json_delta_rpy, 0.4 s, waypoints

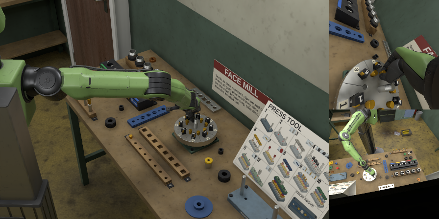R 391 -645 879, 7 -20 -98, 99 -6 9, 2, tips 15 34 124, 16 57 125, 7 45 63, -10 43 56. Base. Camera -1044 -579 2063, 78 3 -62, 4 -100 -1

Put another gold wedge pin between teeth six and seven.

{"arm": {"position": {"x": -1.5, "y": 0.5, "z": -2.1}, "rotation": {"roll": 0.0, "pitch": -1.0, "yaw": -0.5}, "grip": 0.00, "thumb": {"thumb_x": 4.8, "thumb_y": 28.5, "thumb_z": -12.2}, "index": {"index_x": 6.0, "index_y": -29.1, "index_z": -15.1}, "middle": {"middle_x": 0.0, "middle_y": 0.0, "middle_z": -0.4}, "ring": {"ring_x": 0.0, "ring_y": 0.0, "ring_z": -0.1}}}
